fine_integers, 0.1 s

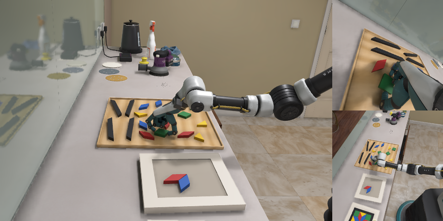R 547 -552 7, 0 0 -100, 73 -69 0, 31, tips 15 15 108, 16 79 108, 6 43 74, -10 40 66, -22 39 59. Base. Camera 925 450 548, -34 -86 -38, -94 34 6
54664,-55181,668,28807,12437,6,3097,1543,1508,10758,1568,7887,10828,638,4323,7394,-958,4023,6615,-2154,3900,5949,0,0,0

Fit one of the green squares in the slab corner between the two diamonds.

54657,-55192,662,28809,12432,4,2663,1643,2008,10658,1668,7387,10728,639,4324,7405,-959,4024,6618,-2139,3901,5960,-8,-18,0
